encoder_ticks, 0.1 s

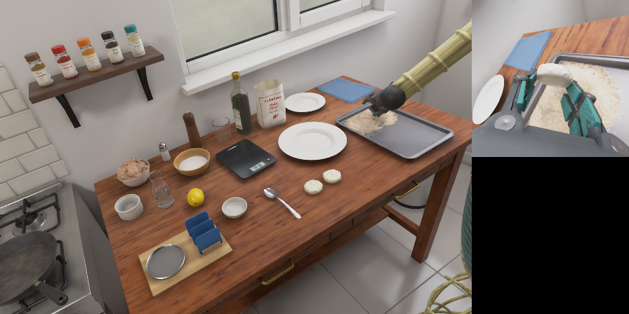R joints 49 95 87 116 9 70 1, 472 -775 921, 36 -74 -58, -73 17 -67, 54. Torso joints 827. Base. Camera 292 495 1632, 48 -64 -60, -85 -49 -16
2601,3131,3035,3372,2156,2841,2059,54,827,0,0,2048

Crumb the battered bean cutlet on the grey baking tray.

2591,3132,3031,3364,2137,2836,1811,54,826,0,0,2048
